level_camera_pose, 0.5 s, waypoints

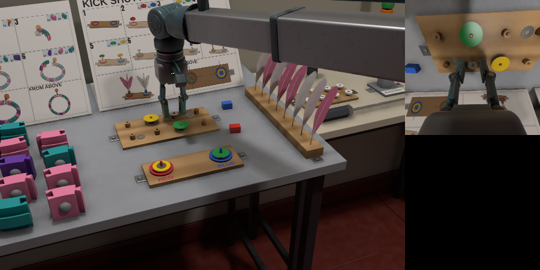R -87 551 1006, 0 100 0, -94 0 -33, 31. Base. Camera 585, -1 53 85, 100 3 0
R478638502500600500406500467031 B500500500

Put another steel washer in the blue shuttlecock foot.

R478638502500600500406500467017
